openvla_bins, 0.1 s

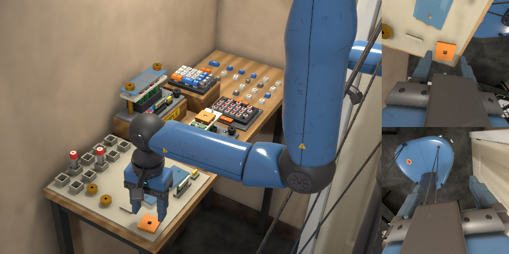R 338 -3 1326, -3 80 60, 58 -47 67, 94. L -94 188 1120, -3 80 59, 93 23 -27, 52. Base. Camera 876, 3 -80 -60

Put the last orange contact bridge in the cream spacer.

128 128 128 128 128 128 255 128 130 130 128 128 128 142 128 128 128
